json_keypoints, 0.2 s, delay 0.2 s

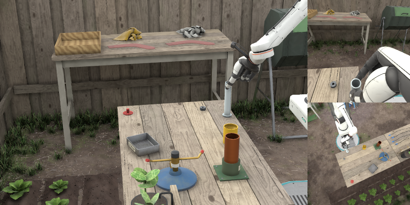R 491 -74 169, 48 -17 -86, -34 -94 0, 13, tips 21 42 177, 22 89 179, 9 62 105, -14 57 94, -30 55 84. Base. Camera 911 1883 890, -3 -92 -38, -100 4 -3
{"arm": {"points": [433.8, -52.8, 272.4, 497.0, -58.4, 169.2, 485.9, -89.2, 169.3], "thumb": [21.0, 41.6, 177.1], "index": [21.6, 89.2, 179.1], "middle": [8.9, 61.9, 105.0], "ring": [-13.9, 56.6, 93.9], "little": [-29.9, 55.4, 84.4]}, "base": [0.0, 0.0, 0.000]}

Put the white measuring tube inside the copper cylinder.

{"arm": {"points": [434.2, -52.2, 285.7, 495.3, -63.7, 182.5, 488.5, -82.5, 182.6], "thumb": [23.1, 55.8, 172.5], "index": [24.9, 72.3, 172.8], "middle": [8.9, 62.2, 99.4], "ring": [-13.9, 57.3, 88.6], "little": [-29.0, 56.7, 79.7]}}
